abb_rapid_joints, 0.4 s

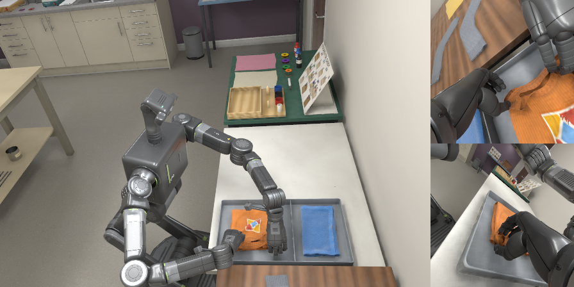R joints 55 63 -60 104 123 -62 -74, 398 -185 43, -2 31 -95, -9 95 31, 31, tips 15 23 124, 21 70 125, 4 70 125, -13 69 122, -28 70 109. L joints 87 -10 -84 42 87 -67 -24, 557 -142 43, -6 23 -97, -26 94 24, 31, tips 15 -24 124, 21 -70 125, 4 -70 125, -12 -69 122, -28 -71 109. Torso joints 225. Base. Camera 804 -1028 1305, -34 71 -61, 93 34 -13
T_ROB_R: MoveAbsJ [55.4,62.9,-60.3,104.0,123.2,-62.4,-73.6], vmax, fine, tool0;
T_ROB_R: g_MoveTo 31.4;
T_ROB_R: Set_thumb [15.1,23.5,124.0];
T_ROB_R: Set_index [20.9,69.8,125.2];
T_ROB_R: Set_middle [4.0,69.9,125.3];
T_ROB_R: Set_ring [-12.9,69.2,122.0];
T_ROB_R: Set_little [-27.7,70.4,109.2];
T_ROB_L: MoveAbsJ [86.8,-10.4,-83.6,42.4,87.2,-67.3,-24.3], vmax, fine, tool0;
T_ROB_L: g_MoveTo 30.5;
T_ROB_L: Set_thumb [15.1,-24.1,124.2];
T_ROB_L: Set_index [21.3,-69.5,125.4];
T_ROB_L: Set_middle [4.0,-69.8,125.3];
T_ROB_L: Set_ring [-12.3,-68.8,121.8];
T_ROB_L: Set_little [-27.9,-71.1,109.5];
Set_torso [224.8];
Set_base [0.0,0.0,0.0];

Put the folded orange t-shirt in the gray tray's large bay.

T_ROB_R: MoveAbsJ [58.3,63.8,-61.0,104.9,119.4,-64.8,-69.7], vmax, fine, tool0;
T_ROB_R: g_MoveTo 30.3;
T_ROB_R: Set_thumb [15.0,23.9,123.9];
T_ROB_R: Set_index [20.9,70.1,125.2];
T_ROB_R: Set_middle [4.3,70.5,124.9];
T_ROB_R: Set_ring [-12.9,69.3,121.9];
T_ROB_R: Set_little [-27.5,71.7,109.0];
T_ROB_L: MoveAbsJ [86.7,-12.6,-82.3,39.4,87.4,-65.9,-25.6], vmax, fine, tool0;
T_ROB_L: g_MoveTo 30.4;
T_ROB_L: Set_thumb [15.1,-23.3,124.4];
T_ROB_L: Set_index [21.3,-69.7,125.6];
T_ROB_L: Set_middle [3.9,-69.6,125.5];
T_ROB_L: Set_ring [-12.3,-69.4,121.7];
T_ROB_L: Set_little [-27.9,-71.5,109.3];
Set_base [0.0,-0.2,0.0];
